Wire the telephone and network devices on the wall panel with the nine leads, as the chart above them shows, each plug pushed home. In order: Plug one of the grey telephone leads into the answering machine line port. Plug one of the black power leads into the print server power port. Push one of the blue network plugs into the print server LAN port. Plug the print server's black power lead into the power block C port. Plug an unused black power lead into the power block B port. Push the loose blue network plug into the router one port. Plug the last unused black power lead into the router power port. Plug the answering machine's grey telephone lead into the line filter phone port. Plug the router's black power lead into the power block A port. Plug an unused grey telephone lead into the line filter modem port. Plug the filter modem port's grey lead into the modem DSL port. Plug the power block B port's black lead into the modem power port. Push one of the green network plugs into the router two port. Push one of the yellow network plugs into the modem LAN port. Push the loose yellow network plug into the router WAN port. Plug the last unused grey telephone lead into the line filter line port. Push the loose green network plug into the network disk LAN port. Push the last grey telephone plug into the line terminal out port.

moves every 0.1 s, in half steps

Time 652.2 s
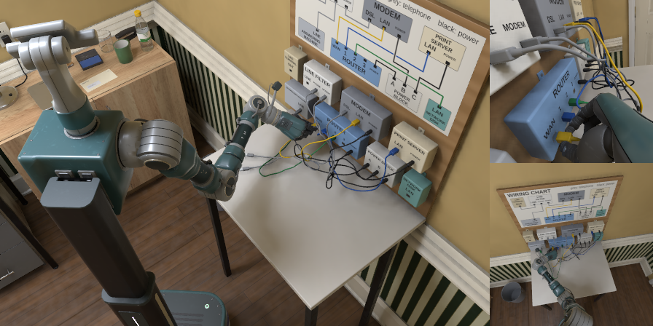C550 R539786531569561539554493416001t515535624i516559625m506544564r491541557l478541552e458767459

R503498504i505468483l500501499
R504498506t506532484r499501499
R505496509t506531485r500501499
hold
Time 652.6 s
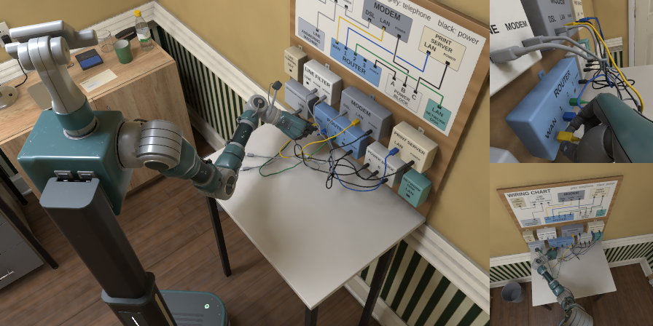C550 R540786532569561539554492416001t515536623i516559625m506545563r490542556l478542551e459767460

hold
hold
R508496511
R509496513
R509496513
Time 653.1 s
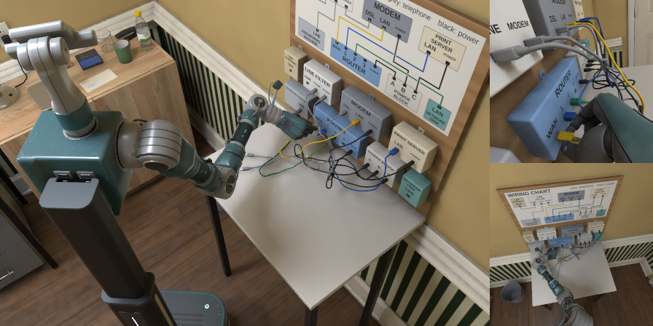C550 R540785532569561539554492416001t514537623i516560625m506545563r490542556l478542551e459767461

hold
hold
hold
R507498512
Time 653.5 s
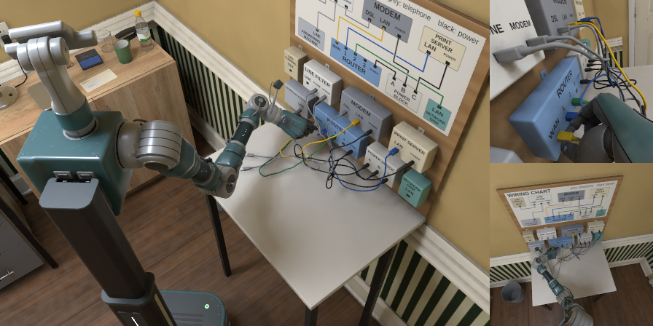C550 R541786533569561539554492416001t515537623i516560625m506545563r490542556l478542551e459766461

R507496514
hold
hold
hold
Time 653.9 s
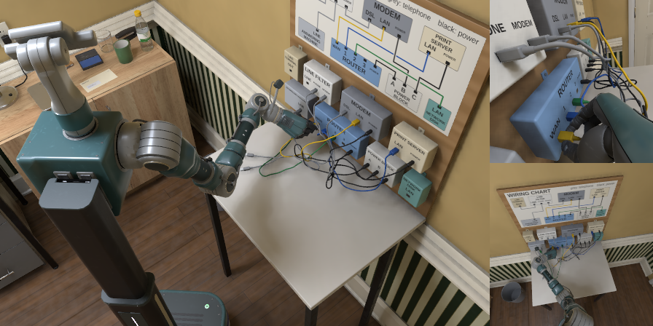C550 R541785533569562538554492416000t514537623i516560625m506545563r490542556l478542551e459766462

R499498502
R494500495
R492500494
R491498496
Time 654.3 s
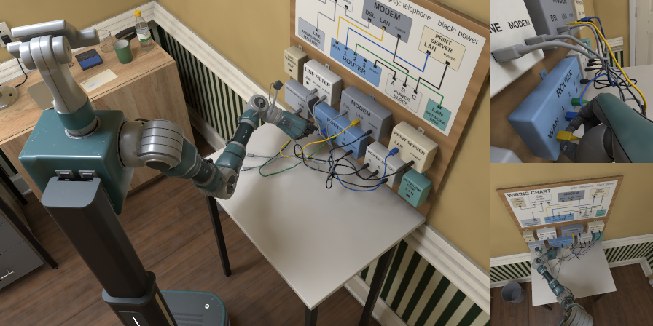C550 R540786533569561539554492416001t516537623i516560625m506545563r490542556l478542551e459767460

hold
hold
Rt503516494i503482493
Rt499500500i500500501
Rt500499500i500501500
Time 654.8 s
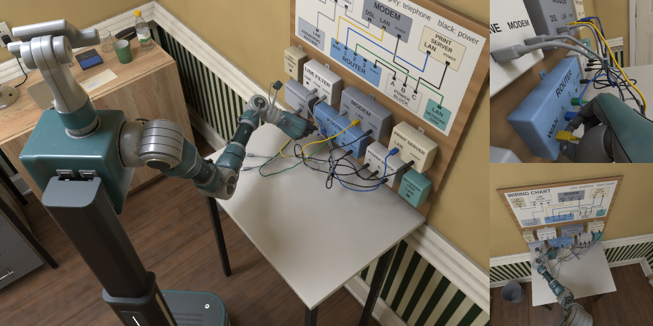C550 R540786532569561539554492416002t517536624i517561626m506545563r490542556l478542551e458767460

Rt500499500i499501500
Rt500498500i499501499
Rt500497500i500501499
Rt499494500i499504499m500498503r500500503l501498502
